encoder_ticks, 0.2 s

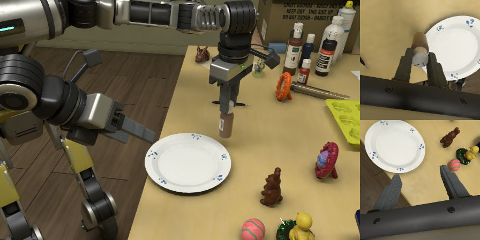R joints 114 14 -116 89 -47 27 -63, 480 120 190, 15 71 -69, 86 25 45, 65. L joints 65 65 -49 94 80 -108 -142, 443 393 132, 0 0 -100, 24 -97 0, 24. Torso joints 309. Camera 879 -76 541, -65 48 -59, 60 80 0
3345,2203,731,3066,1516,2359,1337,65,2788,2782,1486,3112,2959,814,430,24,309

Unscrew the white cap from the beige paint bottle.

3272,2222,738,3064,1540,2263,1367,65,2870,2713,1392,3087,2966,830,489,14,308
